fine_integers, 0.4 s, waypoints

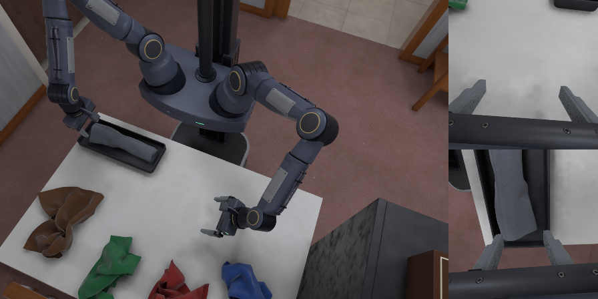R 372 -300 910, -9 0 -100, 100 -2 -9, 59. L 500 241 857, 0 -71 -71, -100 0 0, 110. Base. Camera 799 352 1940, -45 -13 -88, -36 93 5
37174,-29997,90978,-21976,-21574,939,5923,49955,24147,85707,17604,-17613,7285,11000,0,0,0

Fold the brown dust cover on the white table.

37177,-29950,91000,-21955,-21588,927,5923,49948,24207,85668,17622,-17606,7278,11000,-5,-5208,-3
